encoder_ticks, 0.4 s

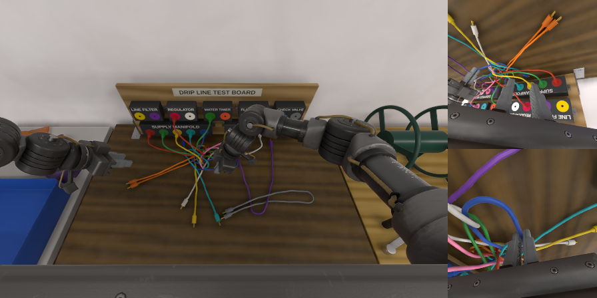R joints 64 10 -86 78 -63 -15 59, 501 25 59, 0 37 -93, -100 0 0, 5. L joints 70 74 -86 130 -45 -20 94, 452 317 206, 44 -37 -82, 64 77 0, 28. Torso joints 858. Base. Head 0 54. Camera 124 2 724, 58 0 -81, 0 -100 0
2773,2158,1065,2937,1334,1878,2720,5,2844,2889,1065,3531,1534,1815,3117,28,858,0,0,2048,2047,2666

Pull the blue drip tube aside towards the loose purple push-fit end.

2773,2297,1083,3081,1323,1866,2774,4,2843,2889,1065,3531,1534,1815,3117,28,858,0,0,2048,2047,2666
